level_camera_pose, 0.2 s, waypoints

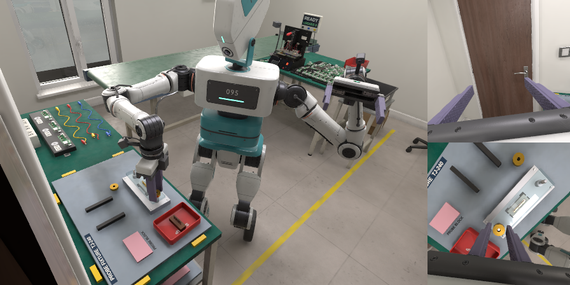R -149 643 601, 0 100 0, 24 0 97, 37. L 403 311 623, -41 7 -91, -91 -2 41, 128. Base. Camera 716, 4 58 82, 100 -7 0
R463661400500600500524500597037 L601578406459507409409498541128 B500500500

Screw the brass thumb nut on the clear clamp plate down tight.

R463661400500600500439500579037
